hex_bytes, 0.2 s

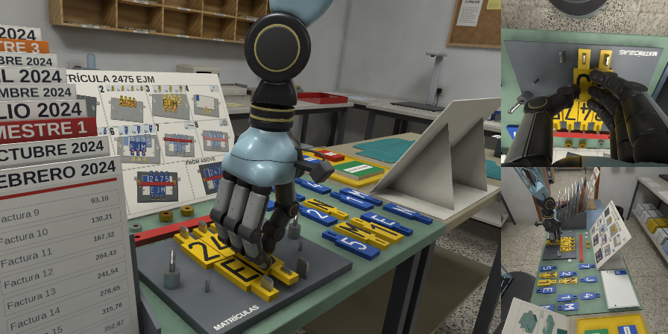R 36 275 528, 0 100 1, -73 1 -68, 12, tips 0 -19 176, 30 16 178, 0 16 179, -30 16 179. Base. Camera 335, 3 29 96, 100 -9 0

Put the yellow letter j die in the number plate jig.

8007FD853800800800FFF80079983F80084B82580083E81880084B81C800800800
